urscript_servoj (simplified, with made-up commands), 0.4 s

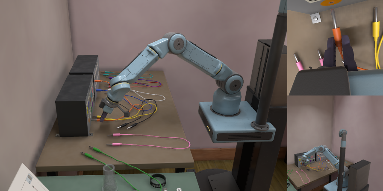R joints -12 50 14 77 -47 38 37, 731 204 61, 46 0 -89, 0 -100 0, 12. Torso joints 510. Base. Camera 621 1401 748, -6 -90 -43, -100 7 1
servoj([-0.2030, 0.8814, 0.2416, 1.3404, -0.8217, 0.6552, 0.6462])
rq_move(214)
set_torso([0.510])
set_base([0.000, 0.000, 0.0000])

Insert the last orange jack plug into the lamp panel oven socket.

servoj([-0.1887, 0.9097, 0.2699, 1.2724, -0.8014, 0.7459, 0.5727])
rq_move(255)
